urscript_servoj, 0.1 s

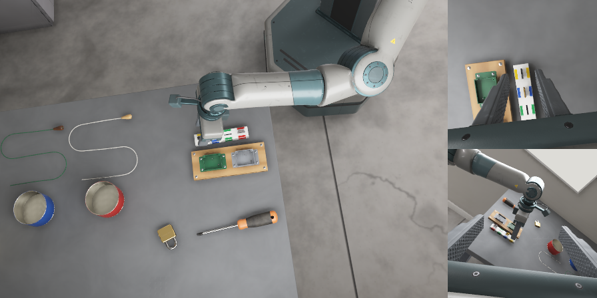R joints 47 35 -19 141 -113 81 -6, 540 -90 370, 56 73 -40, 82 -40 41, 128. L joints 62 15 -52 70 -127 90 1, 774 90 59, 20 -17 -97, -64 -77 0, 44. Torso joints 762. Camera 942 468 1214, -14 -25 -96, -67 73 -9
servoj([0.8174, 0.6176, -0.3239, 2.4651, -1.9807, 1.4215, -0.1074]) # right
rq_move(0) # right
servoj([1.0735, 0.2676, -0.9101, 1.2216, -2.2217, 1.5635, 0.0094]) # left
rq_move(168) # left
set_torso([0.762])

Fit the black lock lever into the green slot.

servoj([1.0705, 0.2662, -0.9120, 1.2139, -2.2234, 1.5565, 0.0049]) # left
rq_move(228) # left
